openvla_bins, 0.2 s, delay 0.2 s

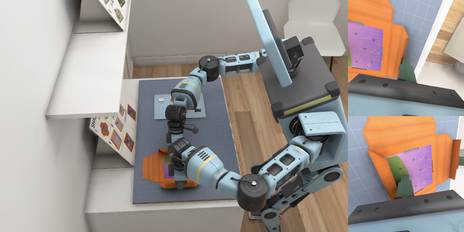R 15 185 1607, 4 95 32, 5 32 -95, 0. L 25 283 1467, 2 77 64, 6 64 -77, 0. Base. Camera 1279, -2 -72 -70

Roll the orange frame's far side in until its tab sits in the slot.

128 128 128 128 128 128 0 127 118 133 135 128 128 0 128 128 128
